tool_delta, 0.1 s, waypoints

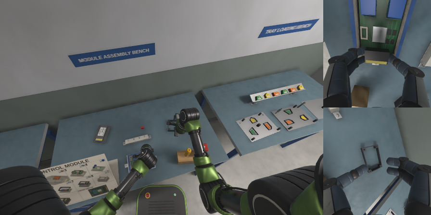R 91 778 419, -17 80 58, 14 -56 82, 38, tips 0 -28 129, 12 27 131, -12 27 131. L -90 920 238, -1 100 -1, -26 1 96, 45, tips 0 31 144, 12 -32 146, -12 -32 146. Base. Camera 968, 0 82 58, 100 0 0

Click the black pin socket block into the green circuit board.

R500500500500500501499t500500500i500500500m500500500 L501499511500500500486t500471489i500526492m500526492 B501500500
